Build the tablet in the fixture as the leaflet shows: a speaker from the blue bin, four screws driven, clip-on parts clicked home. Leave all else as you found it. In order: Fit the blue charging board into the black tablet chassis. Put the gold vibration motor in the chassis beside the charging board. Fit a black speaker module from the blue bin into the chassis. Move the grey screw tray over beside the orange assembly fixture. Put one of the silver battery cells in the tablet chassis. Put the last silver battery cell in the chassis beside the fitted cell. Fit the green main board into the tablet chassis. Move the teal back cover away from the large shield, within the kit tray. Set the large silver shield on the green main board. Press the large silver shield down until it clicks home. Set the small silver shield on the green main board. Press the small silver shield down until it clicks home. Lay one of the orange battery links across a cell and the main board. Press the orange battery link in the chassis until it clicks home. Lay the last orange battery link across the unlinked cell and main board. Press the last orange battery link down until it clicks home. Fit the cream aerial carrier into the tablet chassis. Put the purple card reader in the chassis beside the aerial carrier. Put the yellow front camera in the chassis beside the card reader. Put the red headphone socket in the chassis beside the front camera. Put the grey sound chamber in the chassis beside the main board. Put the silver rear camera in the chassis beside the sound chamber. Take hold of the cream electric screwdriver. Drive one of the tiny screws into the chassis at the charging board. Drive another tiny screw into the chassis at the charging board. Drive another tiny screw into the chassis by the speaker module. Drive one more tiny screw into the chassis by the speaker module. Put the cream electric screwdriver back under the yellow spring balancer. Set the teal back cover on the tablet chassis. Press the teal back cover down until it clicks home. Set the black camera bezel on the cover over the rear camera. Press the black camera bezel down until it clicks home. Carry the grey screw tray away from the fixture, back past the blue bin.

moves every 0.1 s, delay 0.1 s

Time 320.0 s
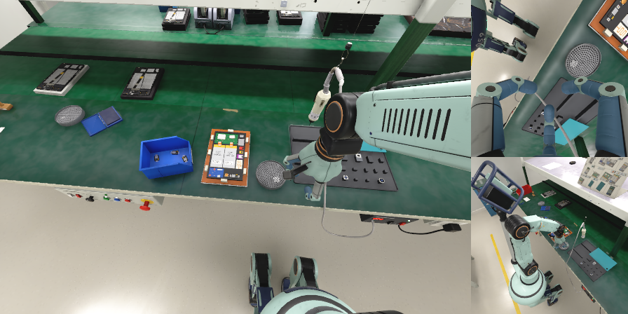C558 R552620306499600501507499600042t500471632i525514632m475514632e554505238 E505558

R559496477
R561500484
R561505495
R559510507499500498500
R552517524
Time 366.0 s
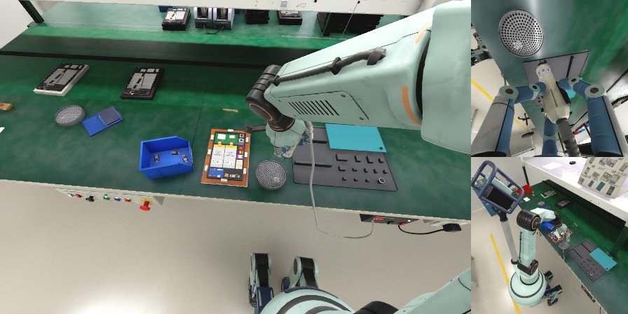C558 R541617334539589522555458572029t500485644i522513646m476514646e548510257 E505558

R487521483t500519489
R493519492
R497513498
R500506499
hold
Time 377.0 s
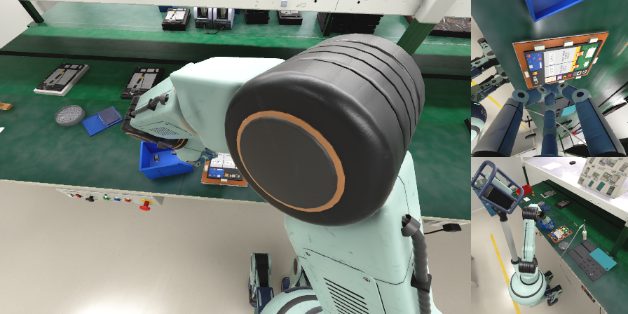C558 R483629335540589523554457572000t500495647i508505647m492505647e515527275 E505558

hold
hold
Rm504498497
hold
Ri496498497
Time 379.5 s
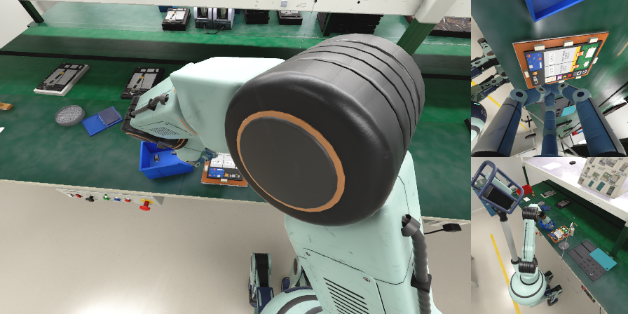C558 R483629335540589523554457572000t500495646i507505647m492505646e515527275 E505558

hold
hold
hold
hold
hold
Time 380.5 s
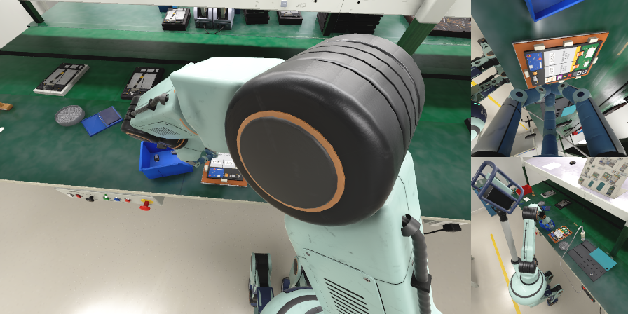C558 R483629335540589523554457572000t500495646i507505647m492505646e515527275 E505558

hold
hold
hold
hold
hold
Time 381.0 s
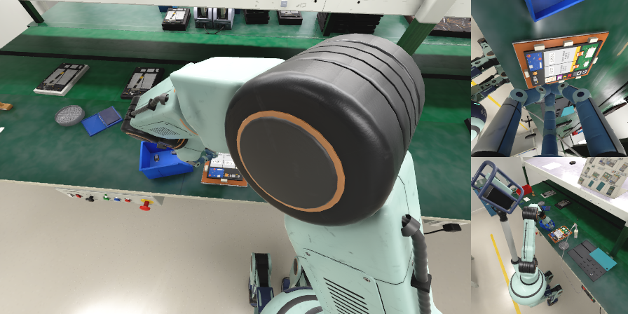C558 R483629335540589523554457572000t500495646i507505647m492505646e515527275 E505558

Ri496499498
hold
hold
hold
hold
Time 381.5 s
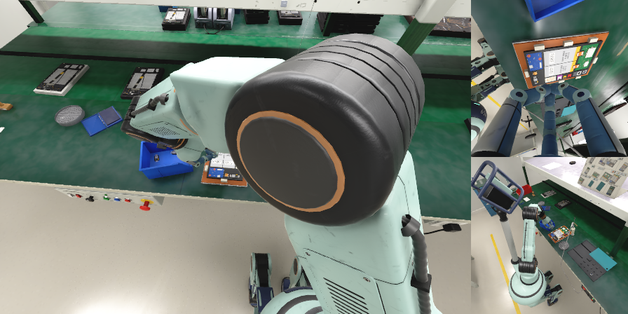C558 R483629335540589523554457572000t500495646i507505646m492505646e515527275 E505558

hold
hold
hold
hold
hold
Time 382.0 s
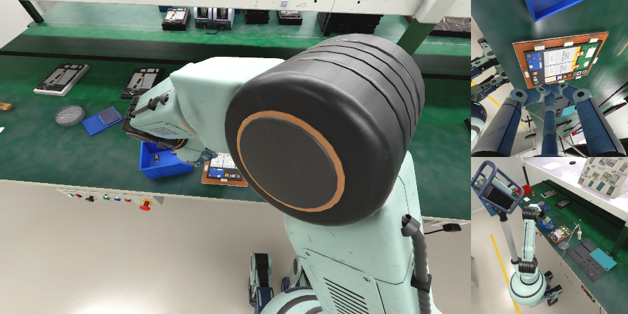C558 R483629335540589523554457572000t500495646i507505646m492505646e515527275 E505558

hold
hold
hold
hold
hold
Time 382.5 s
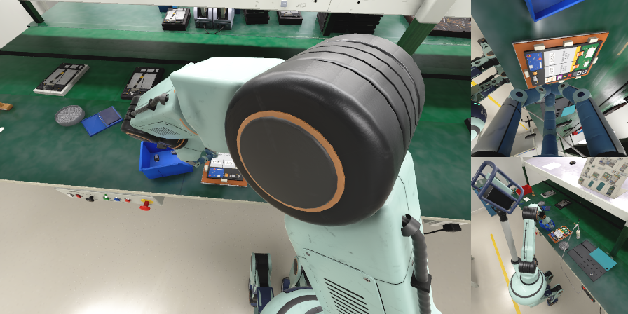C558 R483629335540589523554457572000t500495646i507505646m492505646e515527275 E505558

hold
hold
hold
hold
hold
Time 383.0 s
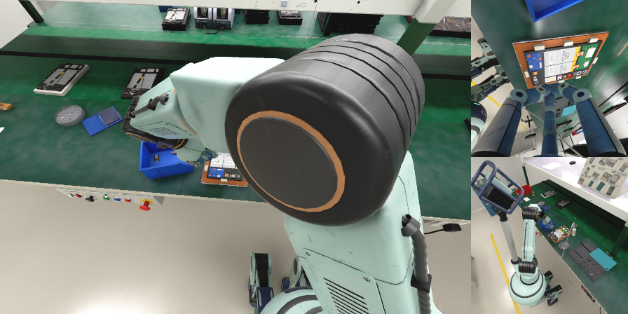C558 R483629335540589523554457572000t500495646i507505646m492505646e515527275 E505558

hold
hold
Rt500502499
hold
hold
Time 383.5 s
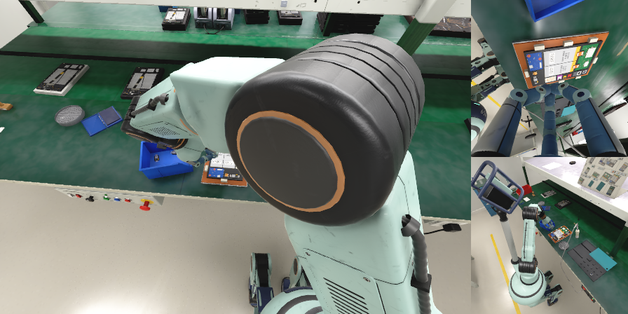C558 R483629335540589523554457572000t500495646i507505646m492505646e515527275 E505558

hold
hold
hold
hold
hold
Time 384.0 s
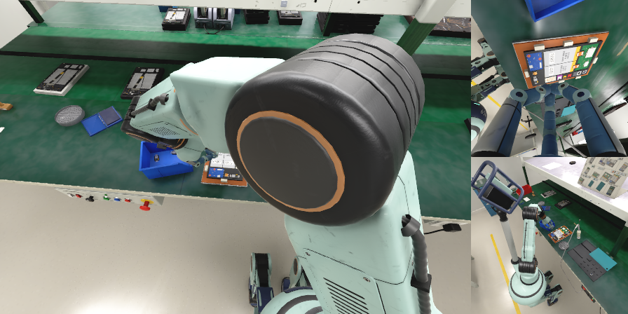C558 R483629335540589523554457572000t500495646i507505646m492505646e515527275 E505558

hold
hold
hold
hold
hold
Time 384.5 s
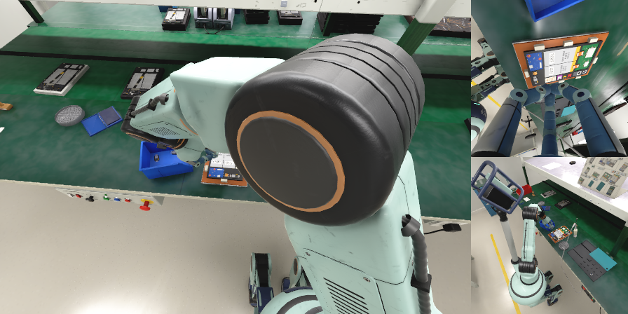C558 R483629335540589523554457572000t500495646i507505646m492505646e515527275 E505558

R502500501
R510498503t500496501i502501500m500500499
R518495506t500477503i518511502m484510502
R523494508t500460502i533520502m468519502
R524494509501500500500t500462499i534520500m466520500
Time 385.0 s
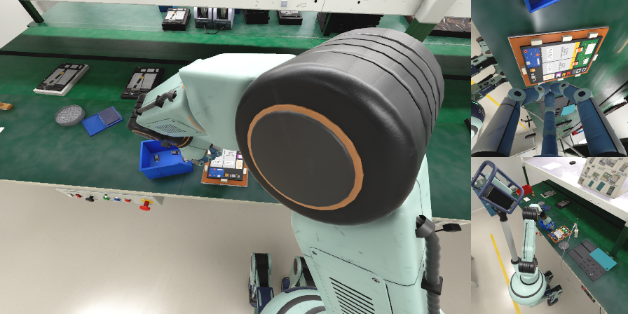C558 R487628336540589523554457572010t500487647i511508647m489507646e518526275 E505558

R524494509t500475497i523513498
R524494508t500489498i511505498m489506498
R525494508i504501499
R525494508501500500500
R523494509t500501500
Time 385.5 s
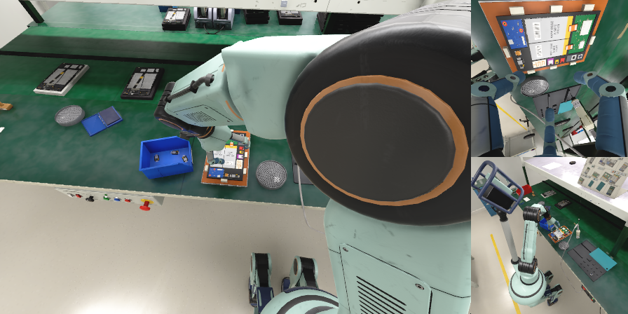C558 R500625340540589523554456572088t500448646i545526647m456526647e526522274 E505558

R523494508
R524494509i499499500m500499500
R524494508501500500500
R524494508
R522494508
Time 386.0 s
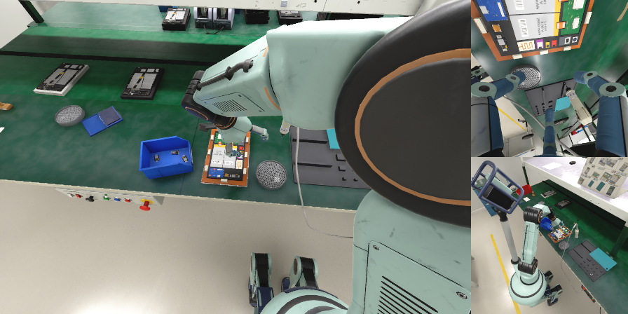C558 R513622345540588525554456571087t500449646i545526647m456526647e533519272 E505558

R518496507
R513497504
R506498502
hold
R500500500
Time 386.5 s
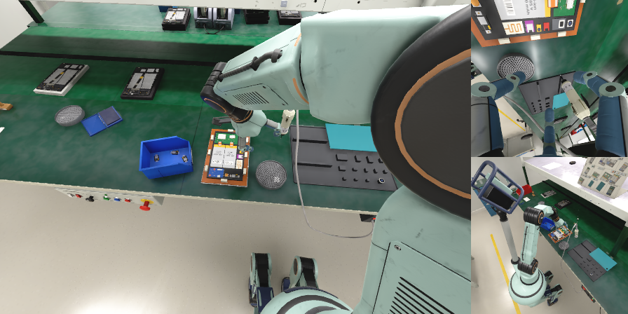C558 R521620347539588525554456571087t500449646i544526647m456526647e536517271 E505558

hold
hold
hold
hold
hold
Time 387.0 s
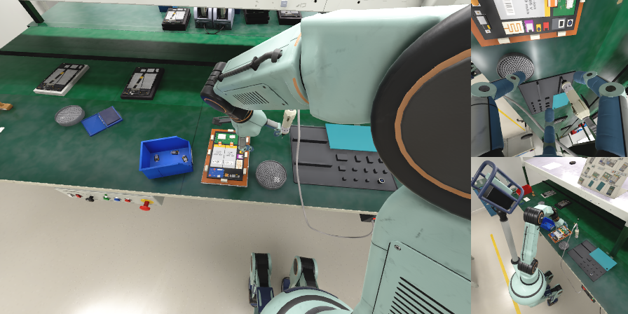C558 R522620347540588525554455571087t500449646i544526647m456526647e537517271 E505558

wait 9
R511501509500502500500
R522501518500503500500
R527501522500504500500
R527500522501504500500
R528500521501503500500
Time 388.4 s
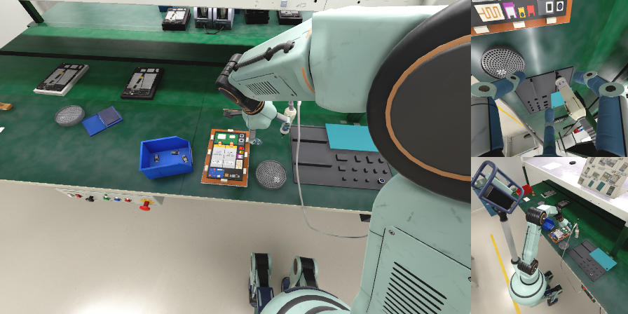C558 R531620354541588523558456568087t500449646i544526647m456525647e538519274 E505558

R528500520
R524500517500501500500
R518500512
R513500509
R510500507
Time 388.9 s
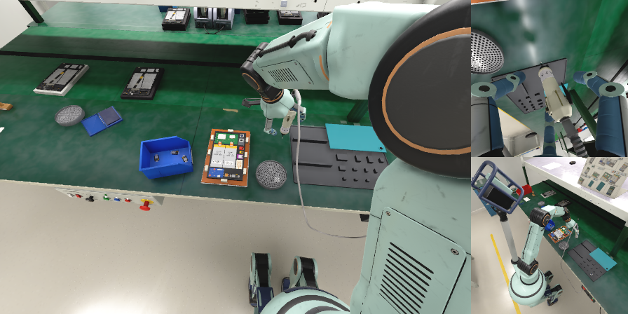C558 R544620363541589522560456567087t500449646i544526647m456525647e542521278 E505558

R505500504
hold
hold
Rt500512501i490494500m510494500
hold
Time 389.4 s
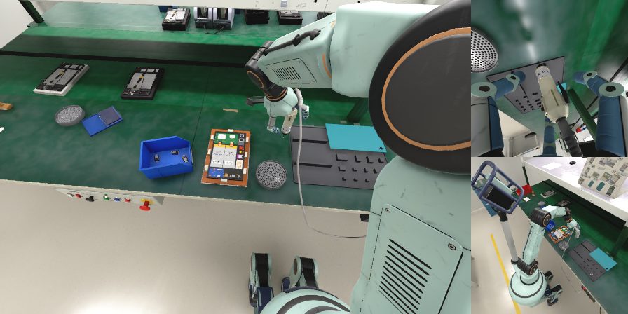C558 R545620365541588522560456567086t500449646i544525647m456525647e542522279 E505558

Rt500507500i494497500m506497500
Rt500509498i488493497m512493498
Rt500503500i497498500m503498500
Rt500512497i486492496m514492496
Rt500498501i502501501m498501501
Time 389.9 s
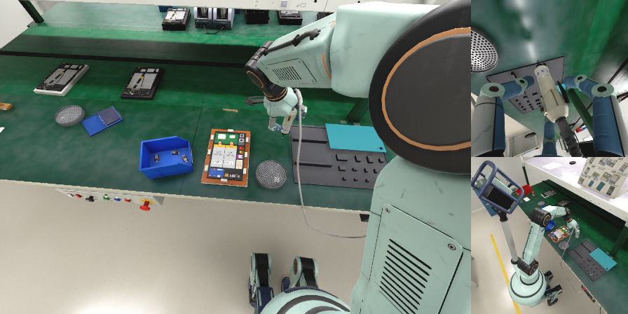C558 R545620365541588522560455567056t500464646i531518646m469518646e542522279 E505558

Rt500497501i504502501
Ri507504502m493504502
Rm497502500
Ri501501500m499501500
hold
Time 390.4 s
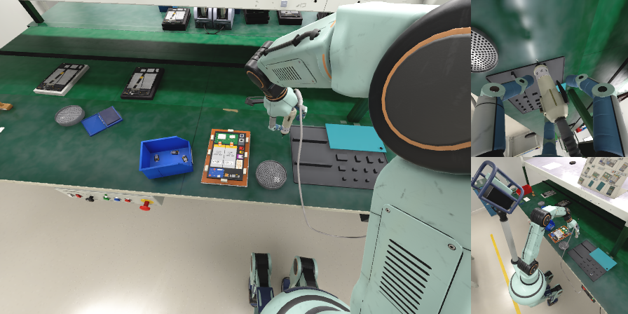C558 R545620365541588522560455567060t500463647i533519647m467519647e542522279 E505558

hold
hold
hold
hold
R502500501501500498500
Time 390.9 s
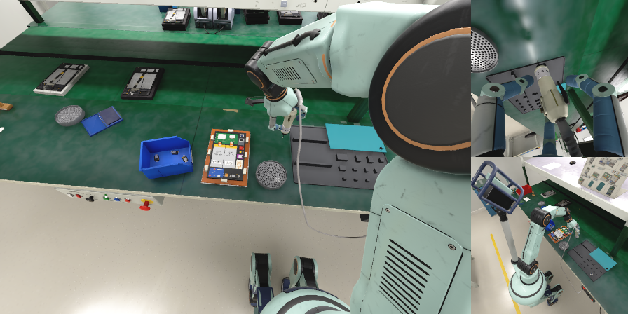C558 R545620365541588522560455567060t500463647i533519647m467519647e542522279 E505558

R503500501502500496500
R504500501503500495500
R504500502503500496500
hold
hold
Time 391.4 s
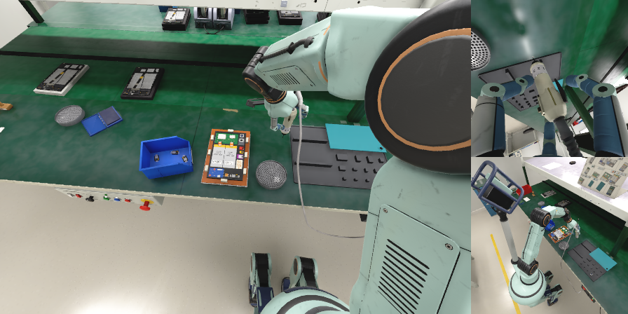C558 R547620365547585525557449565060t500463647i533519647m467519647e542522279 E505558

hold
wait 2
R499500500500501499500
R499500500500502499500t500506500i496497500m504498500
R499500500
Rt500506500i496497500m504498500
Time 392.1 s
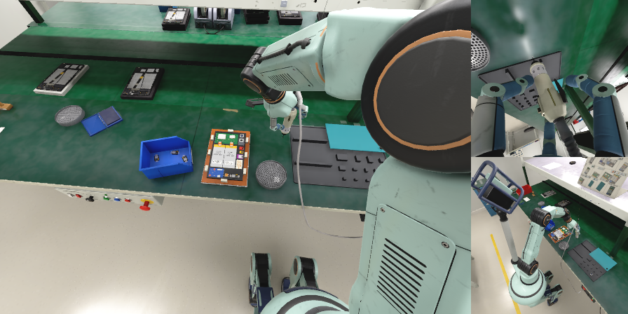C558 R547620365548584525557449564058t500464647i532519647m468519647e541522280 E505558

Rt500506500i496498500m504497500
Rt500506500i496498500m504497500
Rt500506500i496498500m504498500
Rt500506500i496498500m504498500
Rt500506500i496498500m504498500
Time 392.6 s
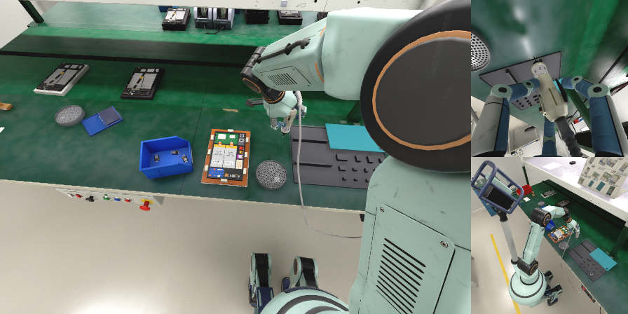C558 R547620365548584525557449564041t500474647i526515647m474515647e541522280 E505558

Rt500507497i491495497m509495497
Rt500520489i474484485m527484485
Rt500532480i461477471m539477470
Rt500533478i461478468m541475466
hold
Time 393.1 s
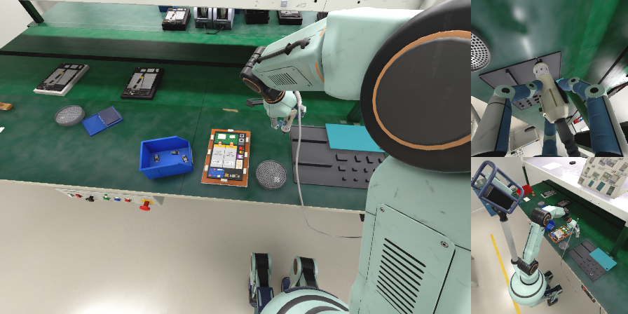C558 R547620365548584525557449564032t500480645i521512645m478514646e541522280 E505558

Rt500531480i462478469
Rt500530481
hold
hold
R495501488500500501500
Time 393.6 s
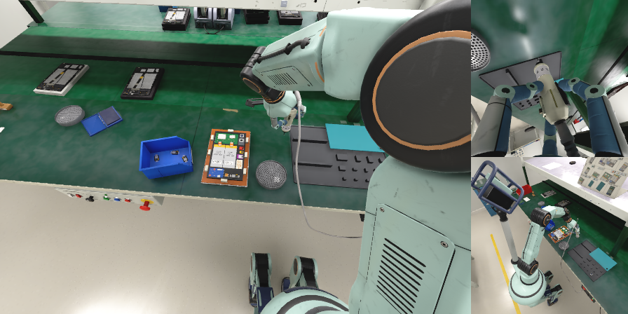C558 R547620365548584525557449564031t500481644i521513645m478515645e541522280 E505558

R490502476499500501500
R486502469498500501500
R485503468m539473466
R485504466498500502500
R485503466498500502500
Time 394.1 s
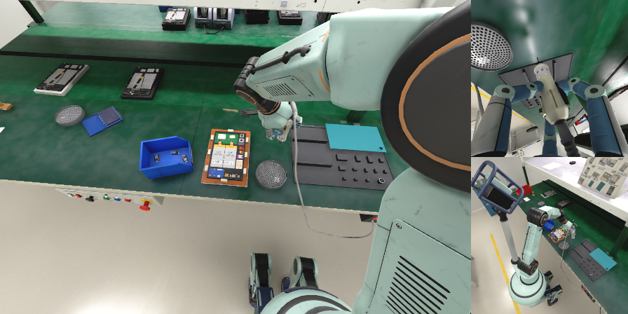C558 R541621353547585523558451565031t500481644i521513645m478515645e541518273 E505558

R485503466498500502500
R485505467
R488511473498501501500
R491516481
R495516490499500501500
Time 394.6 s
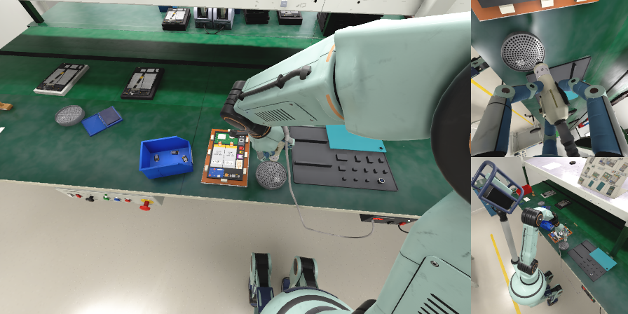C558 R533624336544587521559454566031t500481644i521513645m478514645e541514266 E505558

R498511496
R500506499
R500502500
hold
hold
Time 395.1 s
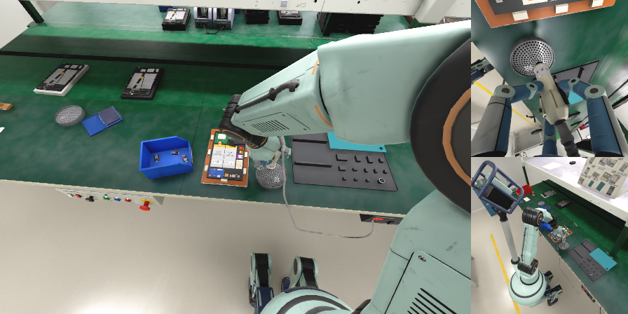C558 R532629333543588520560455567031t500481644i520513645m478514645e540515267 E505558

hold
hold
R497501499
R495502498t500529482i462479470m539472466
R496503498
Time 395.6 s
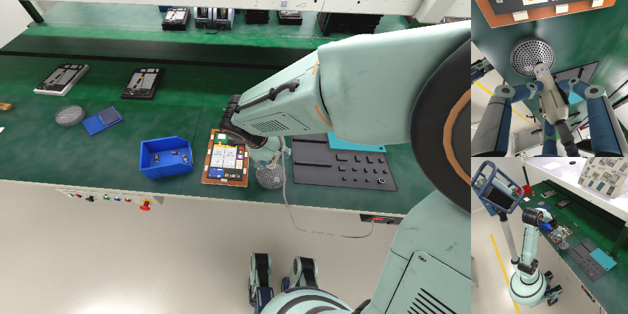C558 R531629333543588520560455567031t500481644i520513645m478514645e539515267 E505558

hold
R499502500
R499502500
R499502499
R499503499
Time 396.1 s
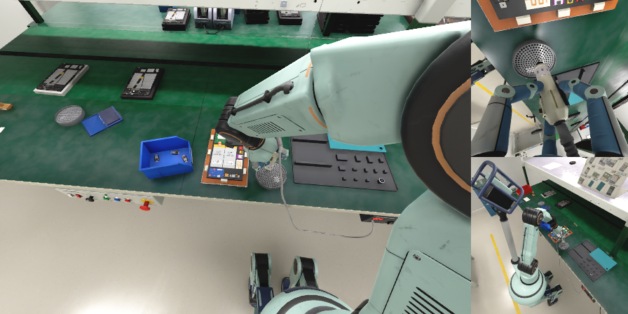C558 R530630333544588520560455567031t500481644i520514645m477514645e539516268 E505558

R499503499
R499503499
R499503499i464476470m540473465
R499503499
R499503499
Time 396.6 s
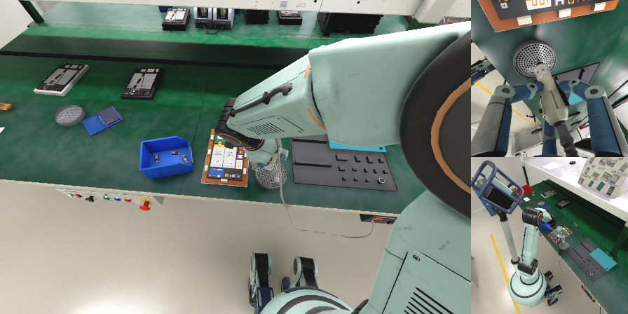C558 R530630332544588520559455567031t500481644i519514645m477514645e538516268 E505558

R499503499
hold
hold
hold
hold
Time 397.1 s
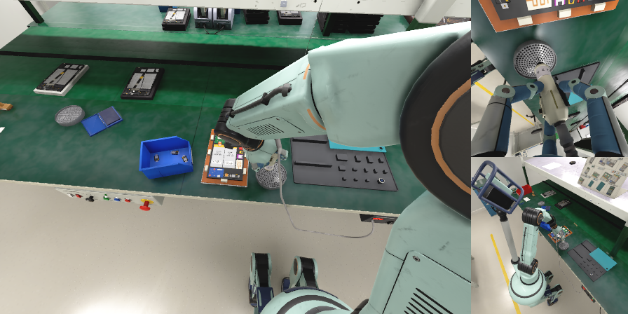C558 R530630332544587520559455566031t500481644i519514645m477514645e538516268 E505558

Rt499528483m541473464
hold
hold
R500502500
R501502501
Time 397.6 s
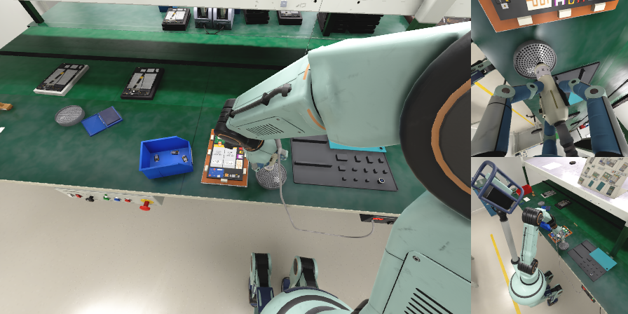C558 R530630332544587520559455566031t500481644i519514645m477514645e538516268 E505558

R501502501
R501502502
R501502502
R502502503
R503502503
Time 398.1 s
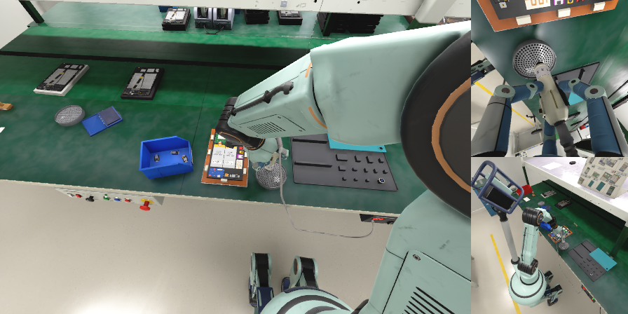C558 R530630333544588520560455567031t500481644i520514645m477514645e539516268 E505558

R503502503t499528483i465476471m541474463
R502501503
R502500503
R502499503
R502498502
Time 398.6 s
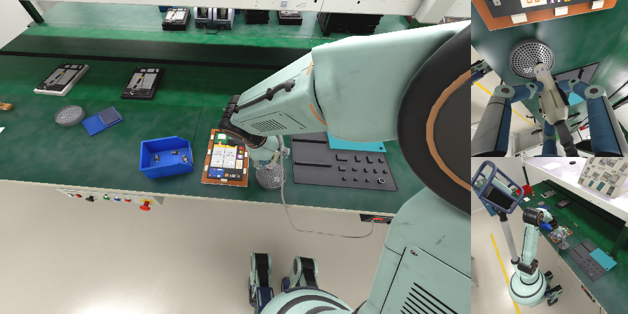C558 R532630334543588520560456567031t500480644i520513645m478514645e539516269 E505558

R501497501
R500496500
R500497500
hold
hold
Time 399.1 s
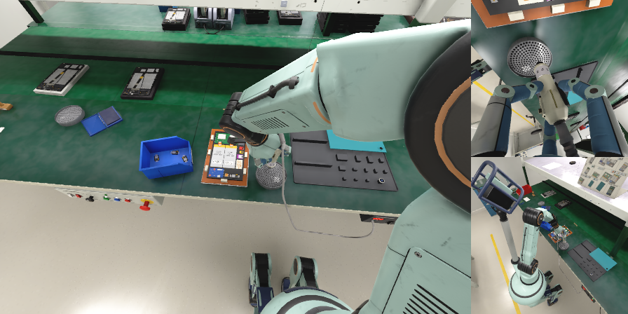C558 R532629335543588520560455567031t500480644i520513645m478514645e539516268 E505558

hold
hold
R496498496t499529483
R494497493
R494499495
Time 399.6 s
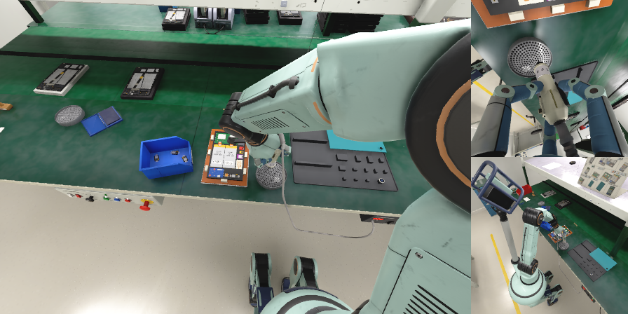C558 R532629334543588520560455567031t500480644i520513645m478514645e539515268 E505558

R496502498
R497503500
R499503500t499529483i465478472m541473462
R500503500t499529483
Rt499529483
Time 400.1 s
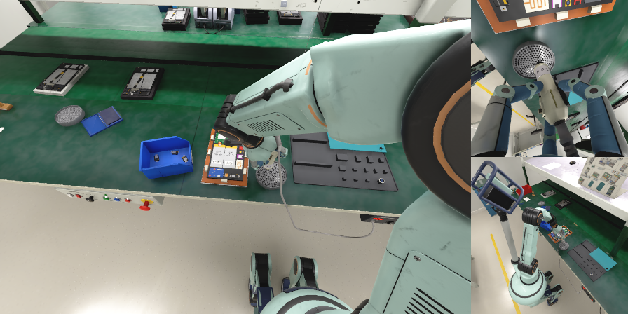C558 R530629333543588520560455567031t500480644i520513645m478514645e539516268 E505558

R501502500t499529483
Rt499529483
R501500500t499529483
Rt499529483
Rt499529483m541473461
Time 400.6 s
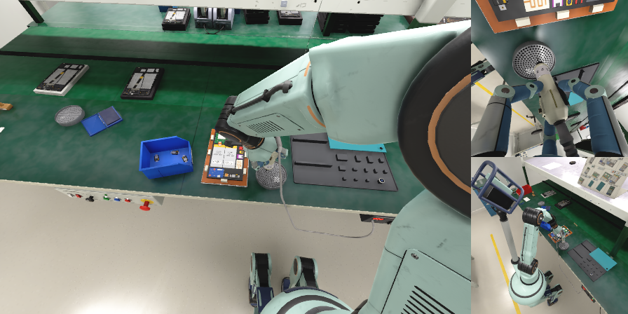C558 R530630333543588520560456567031t500480644i520513645m478514645e539516268 E505558

Rt499529483
R500499500t499529483
R500498500t499529483
R500497500t499529483
R500496499t499529483
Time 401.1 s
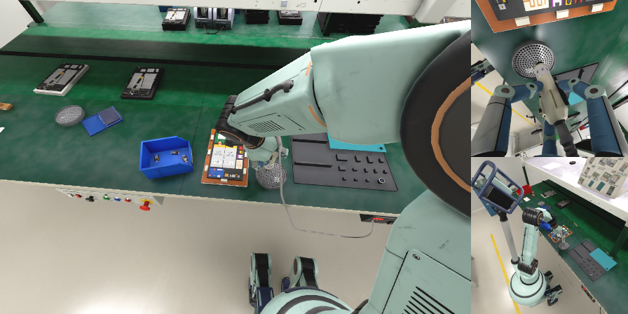C558 R530629333543588520560455567031t500480644i520513645m478514645e539516268 E505558

R500495499t499529483i465478473
R500495500t499529483
R500496500t499529483
Rt499529483
Rt499529483
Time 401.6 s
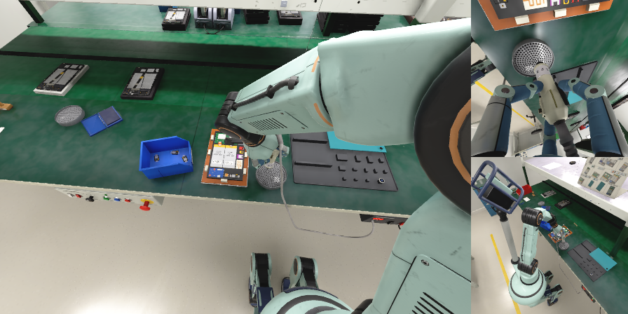C558 R530627333543588520560456567031t500480644i520513645m478514645e539515267 E505558

Rt498529483
Rt498529483
Rt498529483
Rt498529483
Rt498529483
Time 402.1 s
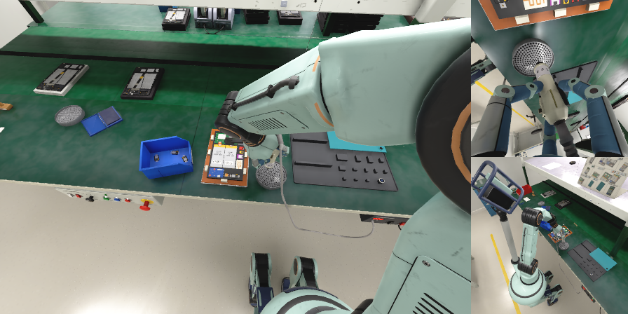C558 R530627333543588520560456567031t500480644i520513645m478514645e539515267 E505558

R500501500t498529483
R502503498t498529483i466478473
R503505497t498529484
R502505497t498529484
R501505499t498529484i466478474
